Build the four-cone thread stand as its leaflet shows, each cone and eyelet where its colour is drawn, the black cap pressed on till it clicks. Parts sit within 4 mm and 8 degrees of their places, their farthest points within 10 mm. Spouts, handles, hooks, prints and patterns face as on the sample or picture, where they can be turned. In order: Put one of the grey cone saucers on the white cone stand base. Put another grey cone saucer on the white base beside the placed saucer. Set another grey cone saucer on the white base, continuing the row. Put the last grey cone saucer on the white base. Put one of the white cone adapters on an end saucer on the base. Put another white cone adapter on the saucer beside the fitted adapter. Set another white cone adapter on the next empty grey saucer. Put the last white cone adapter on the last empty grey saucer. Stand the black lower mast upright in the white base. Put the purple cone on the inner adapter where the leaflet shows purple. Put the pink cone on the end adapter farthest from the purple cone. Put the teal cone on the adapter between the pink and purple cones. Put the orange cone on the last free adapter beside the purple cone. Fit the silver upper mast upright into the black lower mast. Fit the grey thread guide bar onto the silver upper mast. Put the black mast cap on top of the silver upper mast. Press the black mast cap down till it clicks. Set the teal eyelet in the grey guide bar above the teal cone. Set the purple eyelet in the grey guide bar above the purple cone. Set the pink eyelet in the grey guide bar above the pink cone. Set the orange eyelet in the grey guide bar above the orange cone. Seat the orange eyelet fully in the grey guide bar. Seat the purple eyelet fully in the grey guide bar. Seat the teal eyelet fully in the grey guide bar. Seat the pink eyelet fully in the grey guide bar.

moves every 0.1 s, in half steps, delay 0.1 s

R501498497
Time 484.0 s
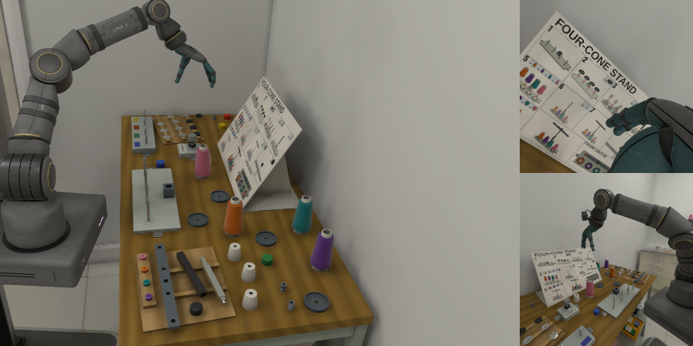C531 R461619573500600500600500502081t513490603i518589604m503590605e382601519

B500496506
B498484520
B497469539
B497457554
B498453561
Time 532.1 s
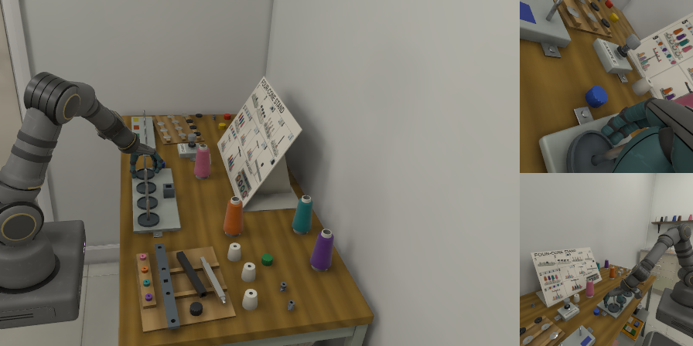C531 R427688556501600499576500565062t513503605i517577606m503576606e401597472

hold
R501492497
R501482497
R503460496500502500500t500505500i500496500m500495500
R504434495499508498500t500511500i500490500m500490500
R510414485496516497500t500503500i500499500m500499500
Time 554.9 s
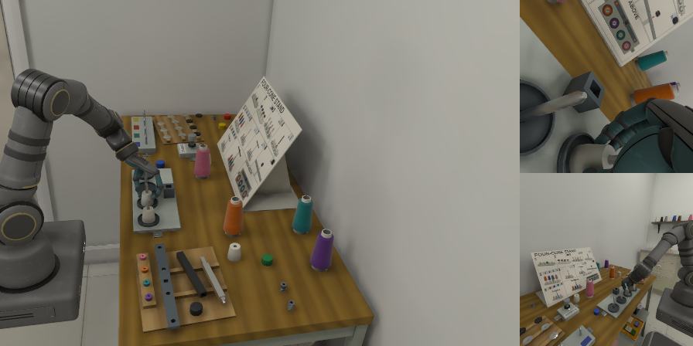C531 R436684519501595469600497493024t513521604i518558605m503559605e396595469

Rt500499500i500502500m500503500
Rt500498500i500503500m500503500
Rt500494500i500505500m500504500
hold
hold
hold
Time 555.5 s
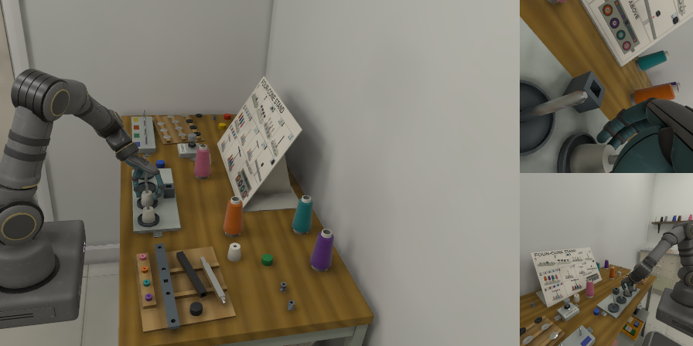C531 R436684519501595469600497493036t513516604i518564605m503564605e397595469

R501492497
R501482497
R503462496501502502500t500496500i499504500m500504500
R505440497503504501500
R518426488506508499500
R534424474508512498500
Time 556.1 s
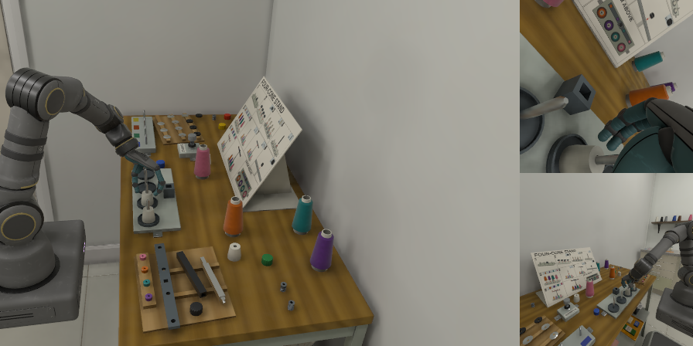C531 R436679519500595470600498492042t513512604i518567605m503567605e394594466

R560434455511516499500
R582448438512520498500
R601464426512520498500
R608480419512520498500
R612490417512520498500
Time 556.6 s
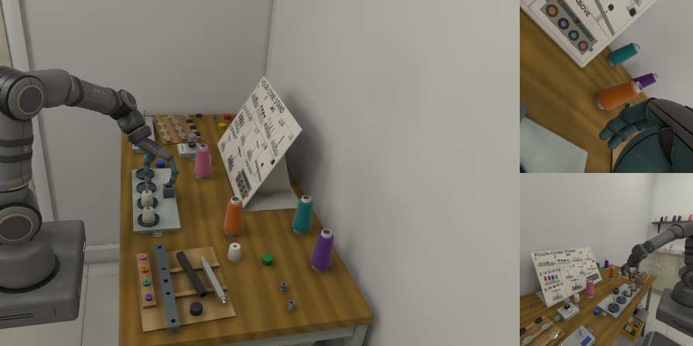C531 R448666510498597477598497481045t513511604i517568605m503568605e388591459

R612496417512518498500
R612498417511518496500
R612498417510518497500
R611502416510518497500
R610504418511518496500
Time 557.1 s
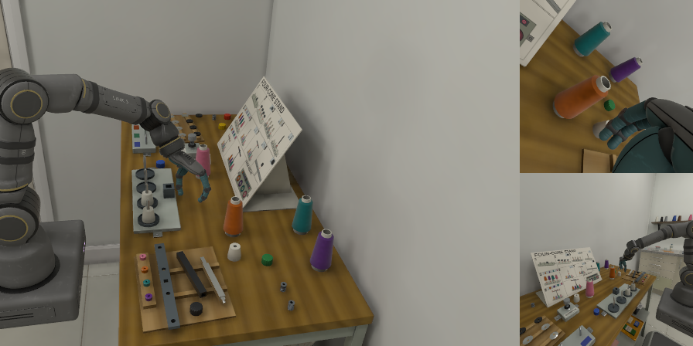C531 R471665493497599486595498468045t513511604i517568605m503568605e392591457

R607514420513518495500
R601524423513520495500
R588542433511520496500
R569558448511518496500e560524492
R547562465509514495500
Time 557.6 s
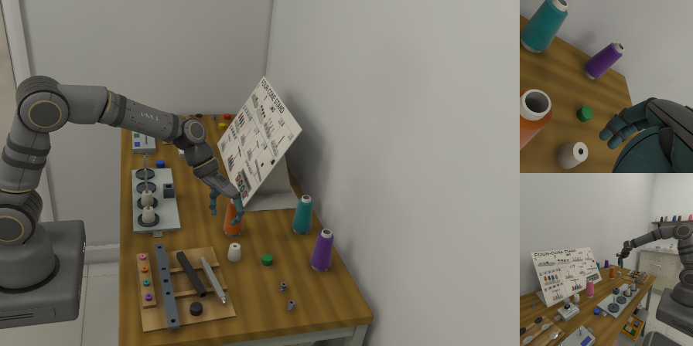C531 R493668477498600495589500455045t513511604i517568605m503568605e403595456

R525554479507510496500
R511536491505506497500
R503520496
hold
hold
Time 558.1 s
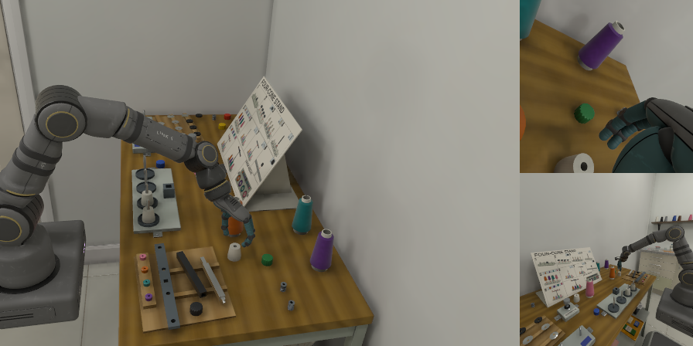C531 R499678473500600500586500448045t513511604i517568605m503568605e410598456

hold
R500508500
R500518500
R500534500
R499542498
R499540498
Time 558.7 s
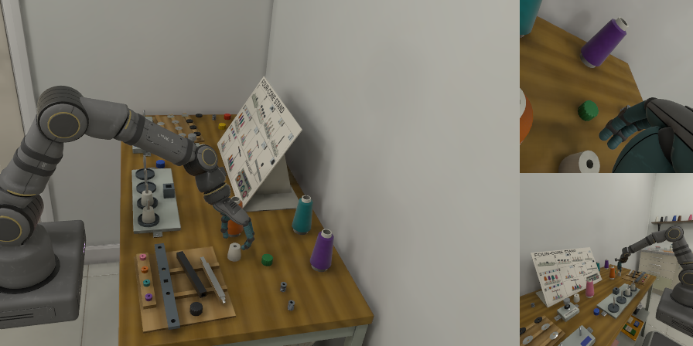C531 R499681473500600500586500448045t513511604i517568605m503568605e411598456

R501530497
R502516499
R502508499
R500502500
hold
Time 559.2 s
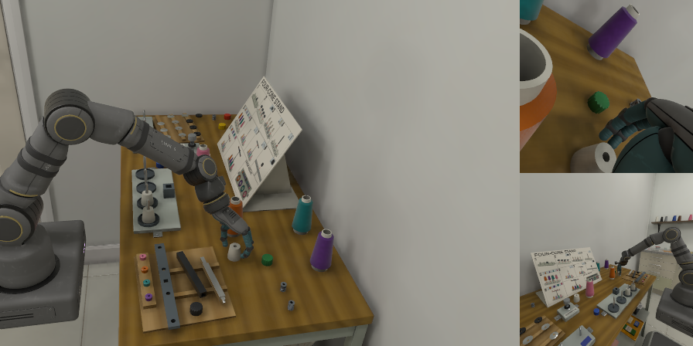C531 R499687473500600500586500448045t513511604i517568605m503568605e414600457

hold
Rt500506500i500494500m500494500
Rt500512500i500489500m500489500
Rt500512500i500488500m500488500
Rt500503500i500499500m500499500
Rt501508498i500496499m500498499
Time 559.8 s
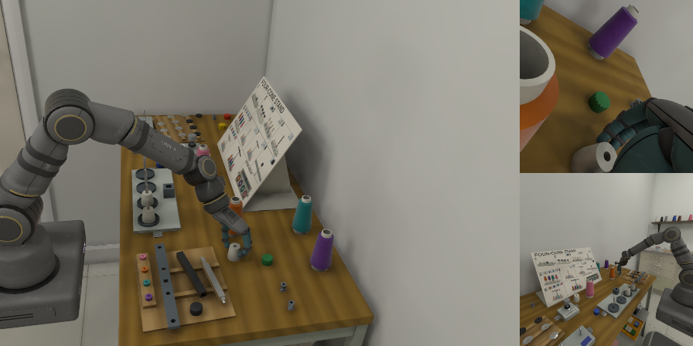C531 R499687473500600500586500448027t513520604i517559605m503559605e414600457

Rt501514496i500492498m500497498
Rt502518495i500488497m500493498
hold
R500492500i499489497
R500480500i499488497m501494498
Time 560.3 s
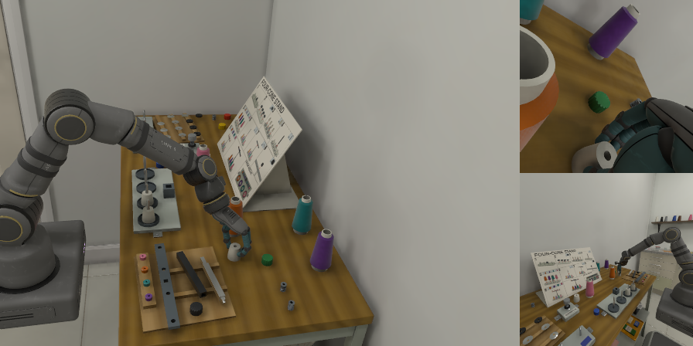C531 R499687473500600500586500448022t513523604i518558605m503558605e414600457

R498456501499498498500t501516495
R492428507499490498500i500489497
R478410522500482500500
R458406539500474500500
R436420558498470501500
